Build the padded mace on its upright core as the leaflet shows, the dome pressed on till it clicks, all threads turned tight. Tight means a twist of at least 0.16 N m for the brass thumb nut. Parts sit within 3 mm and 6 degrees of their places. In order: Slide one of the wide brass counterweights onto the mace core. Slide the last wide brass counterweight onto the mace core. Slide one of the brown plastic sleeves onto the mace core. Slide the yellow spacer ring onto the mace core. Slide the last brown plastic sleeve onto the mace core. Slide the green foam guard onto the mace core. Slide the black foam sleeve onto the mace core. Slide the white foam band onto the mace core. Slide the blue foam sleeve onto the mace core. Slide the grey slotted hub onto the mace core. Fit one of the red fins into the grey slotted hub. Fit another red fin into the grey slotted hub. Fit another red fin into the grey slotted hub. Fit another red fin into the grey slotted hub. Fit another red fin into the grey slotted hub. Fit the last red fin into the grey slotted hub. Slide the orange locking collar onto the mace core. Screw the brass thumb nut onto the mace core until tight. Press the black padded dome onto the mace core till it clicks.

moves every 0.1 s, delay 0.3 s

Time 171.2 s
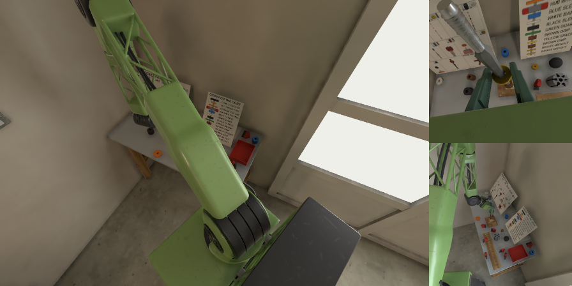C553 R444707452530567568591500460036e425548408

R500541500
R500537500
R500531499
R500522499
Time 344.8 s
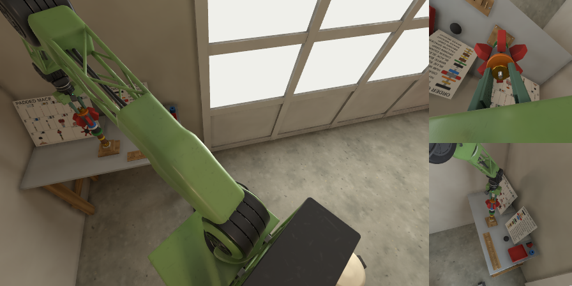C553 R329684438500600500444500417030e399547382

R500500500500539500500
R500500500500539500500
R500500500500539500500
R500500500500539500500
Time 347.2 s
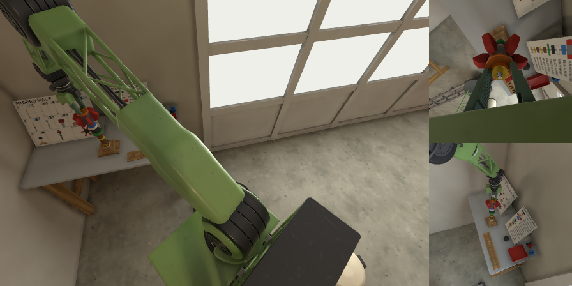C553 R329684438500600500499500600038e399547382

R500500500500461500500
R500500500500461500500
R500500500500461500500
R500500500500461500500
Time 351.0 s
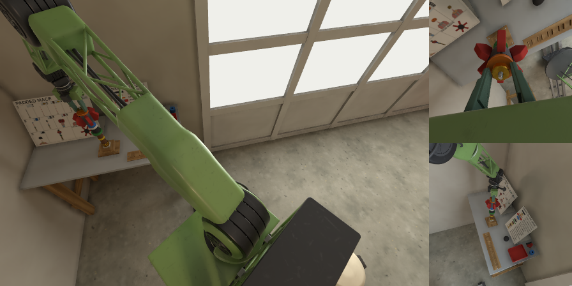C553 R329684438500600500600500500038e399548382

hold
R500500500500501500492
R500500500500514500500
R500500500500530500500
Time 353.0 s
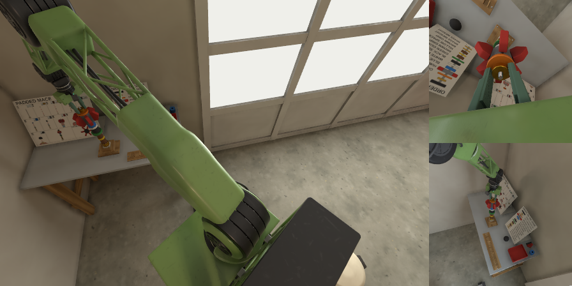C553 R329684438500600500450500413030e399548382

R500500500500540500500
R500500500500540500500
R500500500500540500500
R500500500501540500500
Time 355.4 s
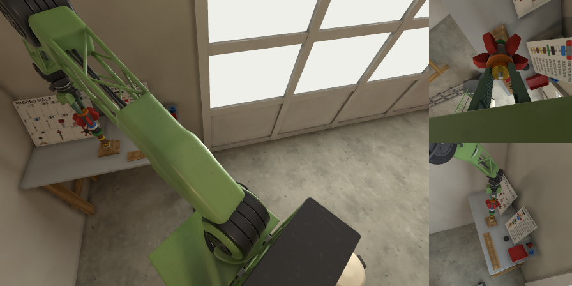C553 R329684438500600500499500600031e399548382

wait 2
R505493501
R511488503
R522491505500497500500
R532499507500493500500
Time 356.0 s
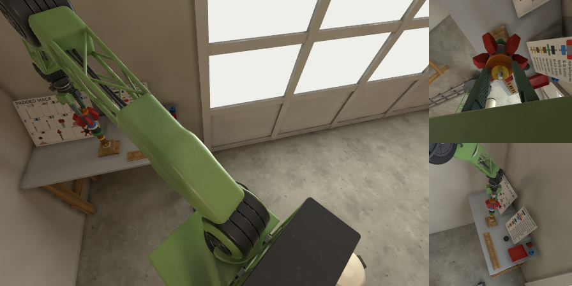C553 R329684438500600500499500600044e399548382

R539509510500487500500
R543516512500483500500
R542524514500480500500
R539529515500477500506
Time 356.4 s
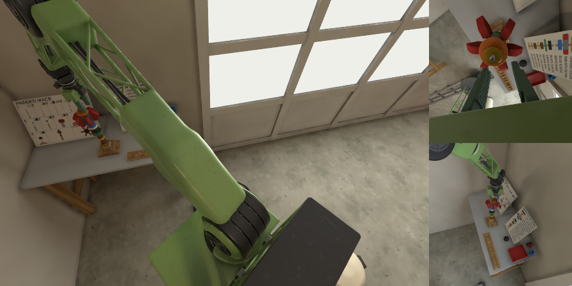C553 R338682440500600500494500600044e404542383

R534533517500476500500
R530536519500475500511
R526540519500473499500
R522541520500473499507
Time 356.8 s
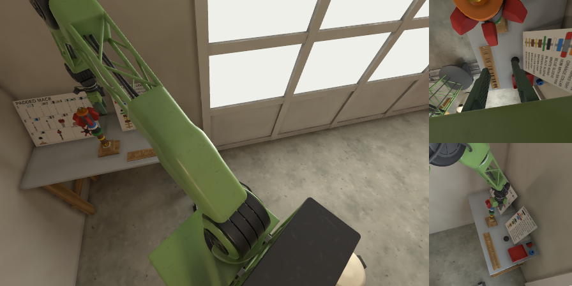C553 R356691446500600500464500593045e411542391

R518542521500474500500
R516543522500474500506
R515544522500475500500
R515544521500477500500
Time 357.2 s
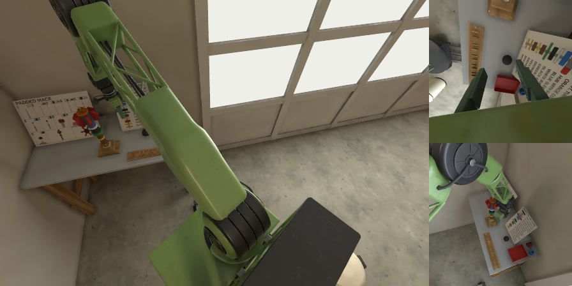C553 R369711456500600500427500568063e415557405

R515544520501479501500
R515544518501481501500
R514544514500485500500
R511541511500490500500
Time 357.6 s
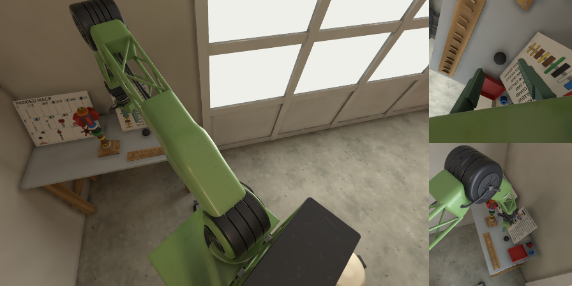C553 R376730465500600499407501537069e416573416

R507534506501495500500
R504524502
R501512500
hold
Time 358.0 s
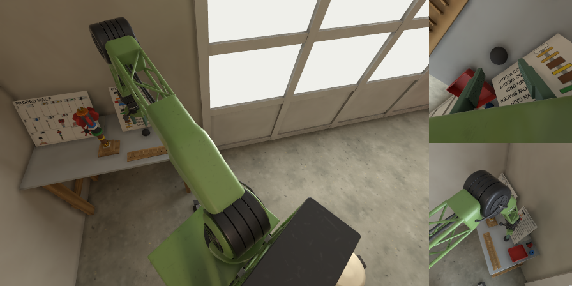C553 R382749471500600499402500517069e417589423

R500500500
hold
R500502500
R501509500
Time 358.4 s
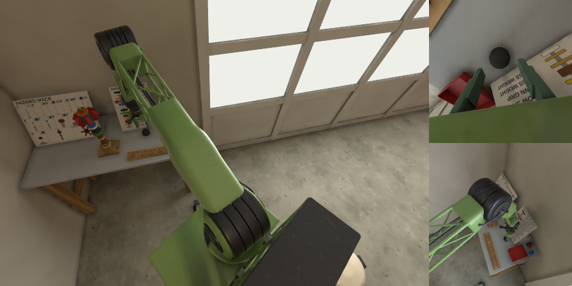C553 R382754471500600500401500517069e417591423

R501518499
R501525499
R501527500500500500490
R500523501
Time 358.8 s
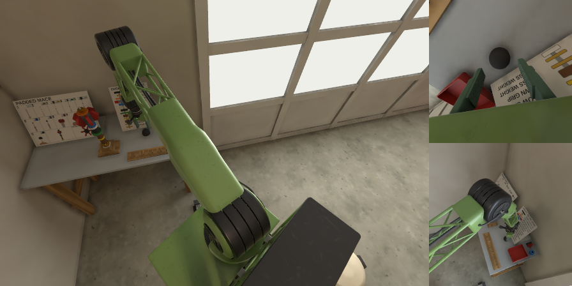C553 R382755471500600500401500517069e417593424

R500516500500500500489
R500508499
R500503500
R500502500
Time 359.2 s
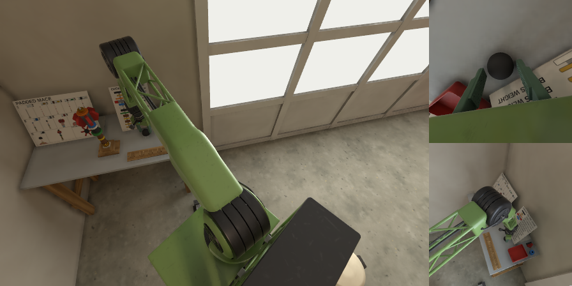C553 R383767471500600500401500517057e415603425

R500501500500500500489
hold
hold
hold
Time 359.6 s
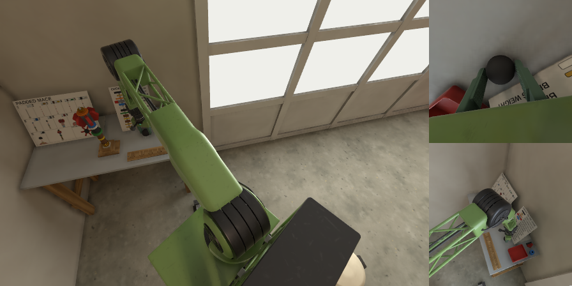C553 R383769471500600500401500517054e415604426

hold
R500500500500500500490
hold
hold
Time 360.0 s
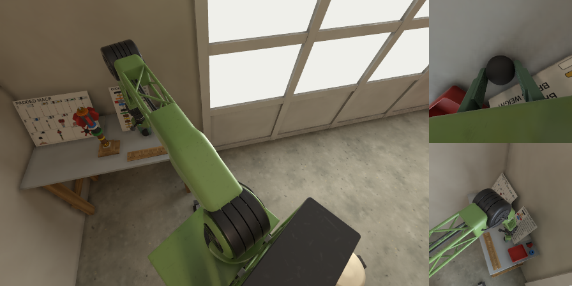C553 R383769471500600500401500517052e415604426

R500484500
R499468500
R498455499
R497451497
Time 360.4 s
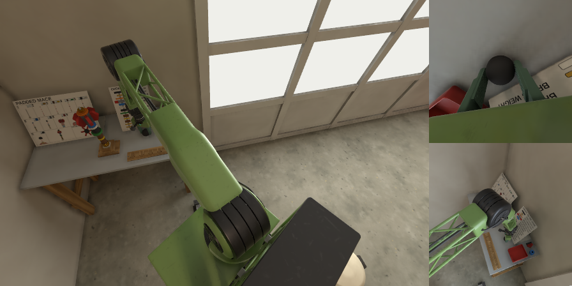C553 R383768471500600500401500517052e416602425

R495448497
R493448496
R491449495
R490449493
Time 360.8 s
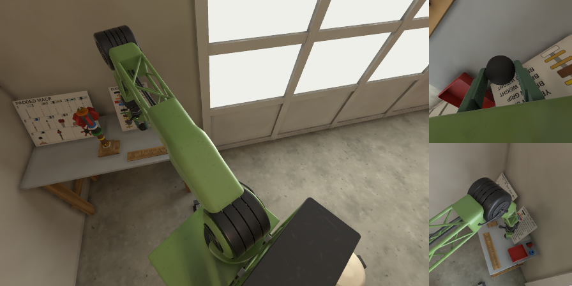C553 R382751470500600500401500517052e417588422

R487449492
R485451491
R482453489
R480454488
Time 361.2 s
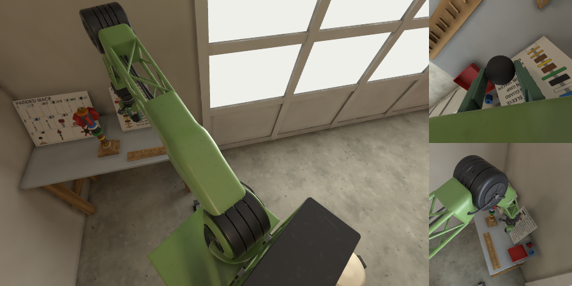C553 R377725468500600500401500517052e418566413

R477455486
R475456484
R473459483
R470462482
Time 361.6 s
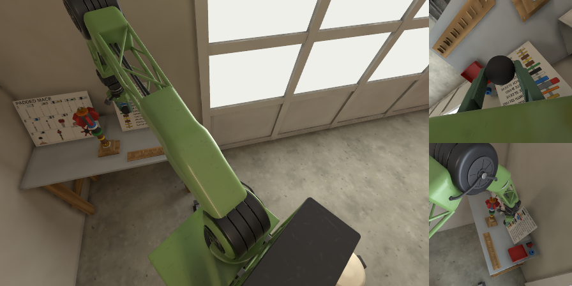C553 R369704463500600500401500517052e417551403

R467466480
R464469478
R462473477
R461476476
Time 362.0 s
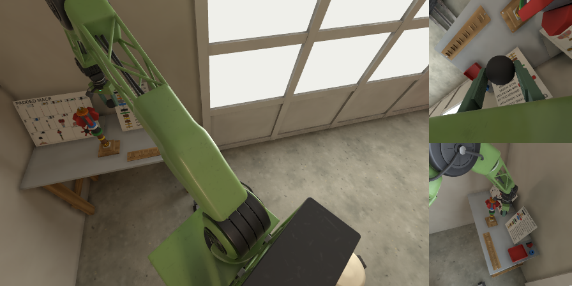C553 R356686455500600500401500517052e413542393

R462483476
R464489478
R473497484
R483502490
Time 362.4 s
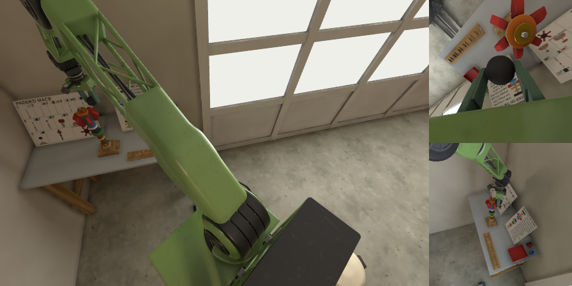C553 R342676446500600500401500517052e408540385

R492502496
hold
R500500499
hold
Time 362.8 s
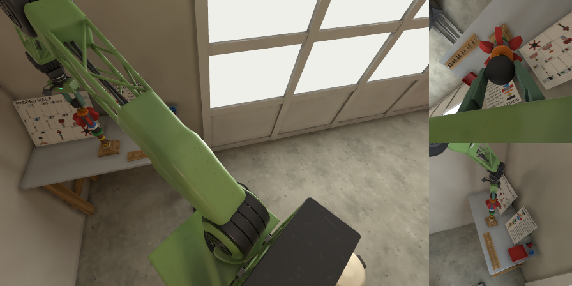C553 R329674438500600500401500517052e401542380

hold
R500502500
R501504500
R500506500
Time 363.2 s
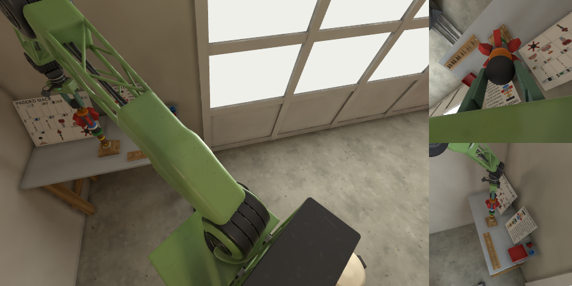C553 R329674438500600500401500517052e401542379

R500506500
R500506500
R500505500
R500503500
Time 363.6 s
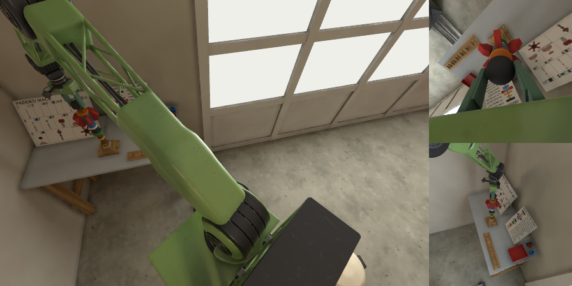C553 R329676438500600500401500517052e401543380

hold
hold
R500504500
R500507500
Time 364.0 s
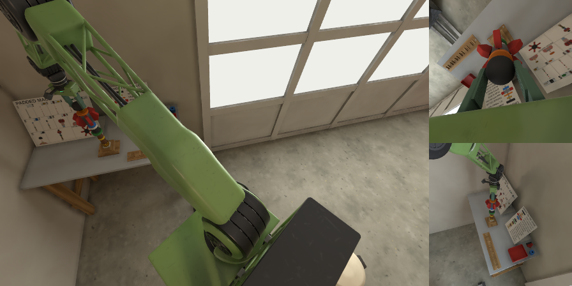C553 R329677438500600500401500517052e400543380

R500508500
R500506500
R500506500
R500508500
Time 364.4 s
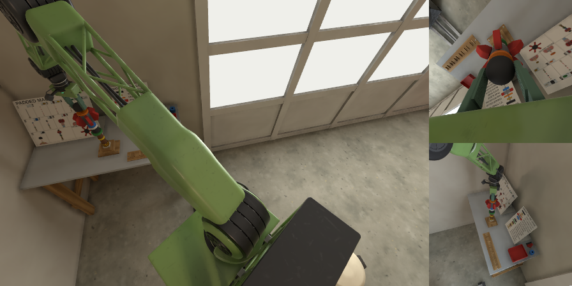C553 R329679438500600500401500517052e400544380

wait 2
R500504500
R500501500
R500499500
hold
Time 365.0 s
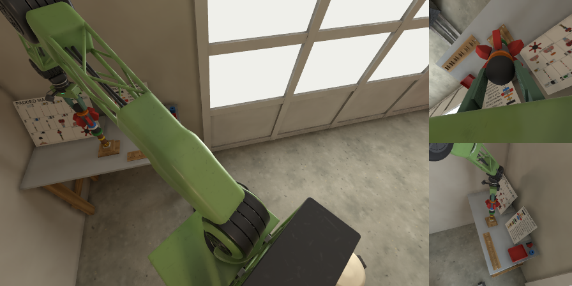C553 R329680438500600500401500517052e399545381

R500498500
hold
hold
R500500500
hold
hold
hold
R500500500500500500522
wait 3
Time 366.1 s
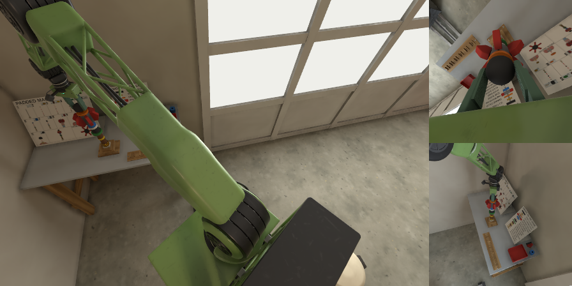C553 R329680438500600500401500517052e400545381

hold
hold
hold
hold
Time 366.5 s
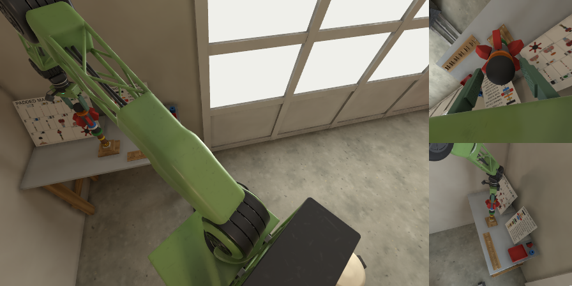C553 R329680438500600500401500517074e400545381

R500490499
R500478497
R499468490
R497464484
R496464477
R495467471
R495473470
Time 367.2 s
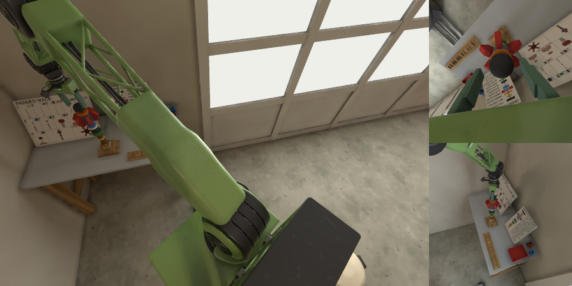C553 R329671436500600500401500517074e402540378

R495478473
R497484480
R498490488
R499496494
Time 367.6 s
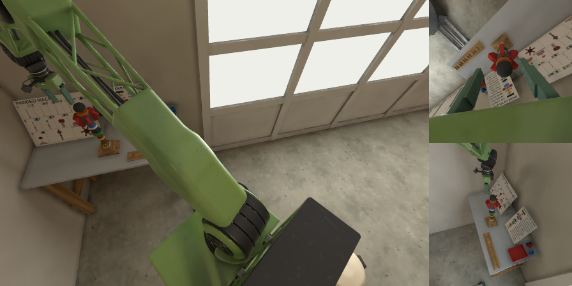C553 R326656423500600500401500517074e404527366

R499499498
hold
hold
hold
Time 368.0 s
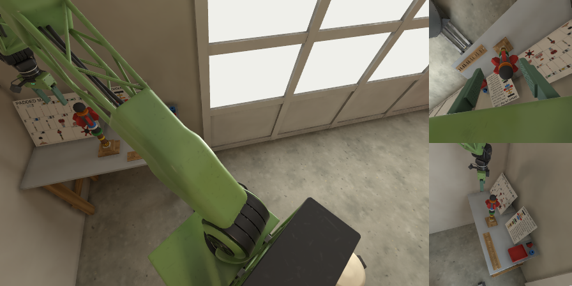C553 R326652418500600500401500517074e405524363

hold
hold
hold
hold
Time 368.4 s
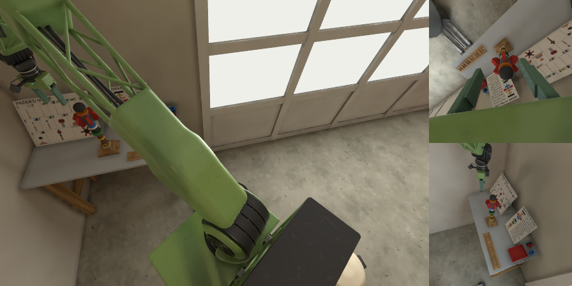C553 R326652418500600500401500517074e405524363

hold
hold
hold
hold
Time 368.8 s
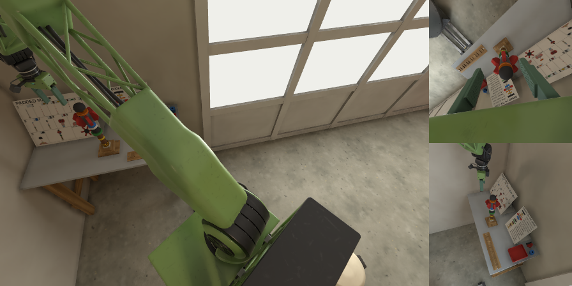C553 R326652418500600500401500517074e405524363

done
